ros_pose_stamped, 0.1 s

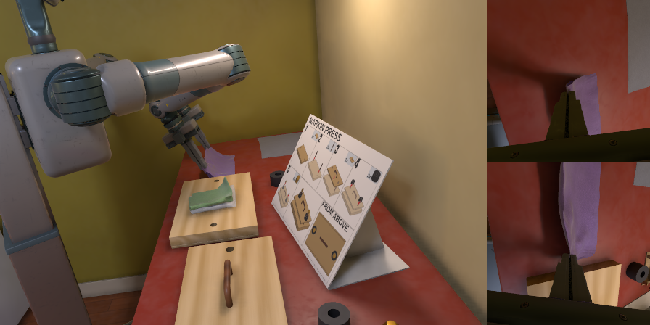R 459 83 69, 33 -20 -92, 69 -61 38, 2. L 578 277 68, 33 -20 -92, 79 -47 39, 2. Base. Camera -67 -1121 565, 47 81 -36, 83 -54 -14
right_pose: {position: {x: 0.4594, y: 0.0829, z: 0.0686}, orientation: {x: 0.890, y: 0.411, z: 0.110, w: 0.165}}
right_gripper: {position: 0.0019}
left_pose: {position: {x: 0.5779, y: 0.2769, z: 0.0677}, orientation: {x: 0.853, y: 0.483, z: 0.099, w: 0.173}}
left_gripper: {position: 0.0019}
base: {forward: 0.0000, left: 0.0000, turn_left: 0.000}

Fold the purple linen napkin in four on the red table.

right_pose: {position: {x: 0.4429, y: 0.0929, z: 0.0503}, orientation: {x: 0.889, y: 0.395, z: 0.131, w: 0.192}}
right_gripper: {position: 0.0000}
left_pose: {position: {x: 0.5615, y: 0.2870, z: 0.0501}, orientation: {x: 0.845, y: 0.479, z: 0.115, w: 0.205}}
left_gripper: {position: 0.0000}
base: {forward: 0.0001, left: 0.0001, turn_left: 0.000}
